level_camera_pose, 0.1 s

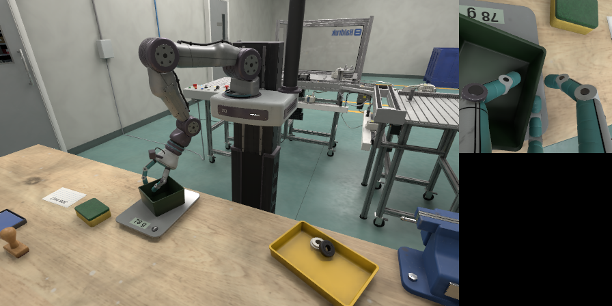R -260 442 672, -53 75 -40, -55 5 84, 31, tips 0 -27 122, 17 10 122, -17 10 121. Camera 1382, -1 44 90, 100 2 0
R435611418447575460445505584031t500500500i500500500m500500500

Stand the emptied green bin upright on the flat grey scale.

R435605418447575460445505584048t500496501i510505501m491505502
